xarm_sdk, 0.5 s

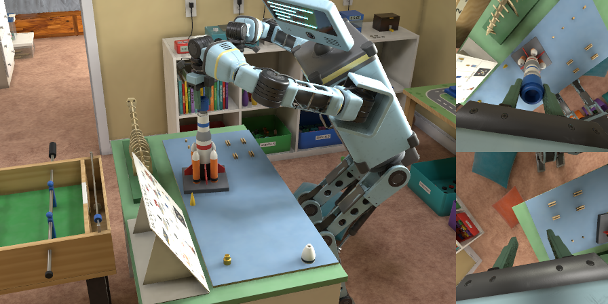R 417 -302 270, 0 0 -100, 0 100 0, 59. L 581 105 335, 0 -1 -100, -73 -69 0, 40. Base. Camera 652 1841 1096, -8 -87 -48, -100 9 0
right.set_servo_cartesian([417.2, -301.7, 270.3, -179.8, 0.2, -179.8])
right.set_gripper_position(459)
left.set_servo_cartesian([580.9, 105.3, 335.4, 179.8, -0.3, -46.7])
left.set_gripper_position(313)
base.move(0.0, 0.0, 0.0)

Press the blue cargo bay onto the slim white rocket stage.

right.set_servo_cartesian([417.2, -301.9, 270.2, -179.7, 0.2, -179.8])
left.set_servo_cartesian([581.2, 105.1, 327.1, 179.8, -0.3, -47.2])
left.set_gripper_position(10)
base.move(-0.1, 0.2, 0.0)
